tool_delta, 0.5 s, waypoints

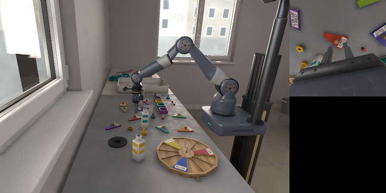R -41 469 1103, -1 100 0, 6 0 100, 37. Base. Camera 531, 1 32 95, 100 -3 0

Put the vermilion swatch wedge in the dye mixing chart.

R506496542
